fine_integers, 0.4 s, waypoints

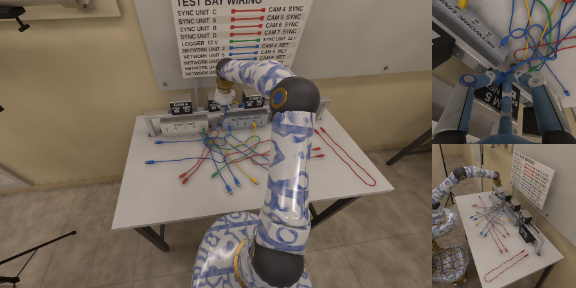R 677 8 983, 31 -5 -95, -18 98 -11, 8, tips 0 -16 147, 9 7 144, -3 9 144. Base. Head -8 50. Camera 14 140 1524, 64 -9 -76, -14 -99 0
67732,830,98291,-2853,28124,-1222,817,0,-1618,14677,852,700,14359,-305,852,14351,0,0,0,-1397,8720

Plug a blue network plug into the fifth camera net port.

67453,850,98288,-2807,28153,-1217,771,0,467,13483,-986,-535,13038,1249,-578,12928,55,5,1,-1400,8720
